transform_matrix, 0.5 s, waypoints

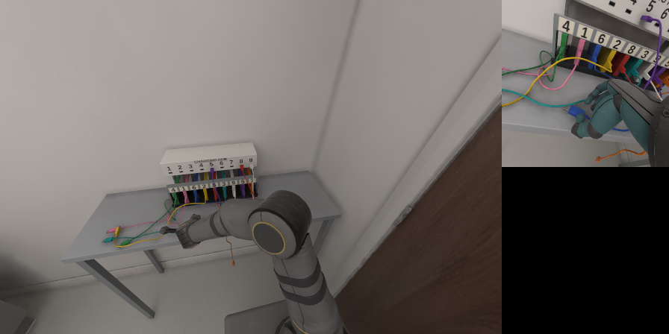R 463 299 881, 17 40 -90, 92 -38 0, 13, tips 14 21 90, 14 57 91, 5 37 63. Base. Camera 25 141 1483, 79 -17 -59, -21 -98 0
matrix: 0.346 0.923 0.166 0.463 0.832 -0.384 0.399 0.299 0.433 0.000 -0.902 0.881; gripper: 0.013; thumb: 0.014 0.021 0.090; index: 0.014 0.057 0.091; middle: 0.005 0.037 0.063
base: 0.000 0.000 0.000

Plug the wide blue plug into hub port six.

matrix: 0.340 0.926 0.164 0.464 0.832 -0.378 0.406 0.302 0.438 -0.001 -0.899 0.858; gripper: 0.014; middle: 0.005 0.036 0.062
